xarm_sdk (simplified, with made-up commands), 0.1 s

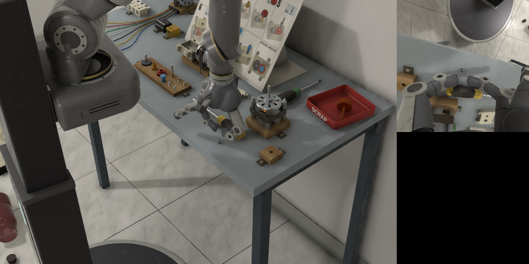R 386 -30 40, -2 5 -100, -38 92 5, 16, tips 0 -21 158, 30 124 157, 0 18 160, -30 119 162. Camera -217 -1133 1046, 34 70 -62, 88 -47 -4
arm.set_servo_cartesian([386.5, -30.2, 40.0, 177.0, 0.0, -157.8])
arm.set_gripper_position(90)
arm.move_thumb(0.0, -21.0, 157.5)
arm.move_index(30.3, 124.4, 157.1)
arm.move_middle(0.0, 18.4, 159.8)
arm.move_ring(-30.3, 118.9, 162.1)

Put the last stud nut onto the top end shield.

arm.set_servo_cartesian([386.5, -30.2, 34.9, 177.1, -0.1, -158.0])
arm.set_gripper_position(91)
arm.move_thumb(0.0, -21.4, 157.7)
arm.move_index(30.3, 123.7, 157.7)
arm.move_middle(0.0, 18.5, 159.7)
arm.move_ring(-30.3, 122.4, 158.6)
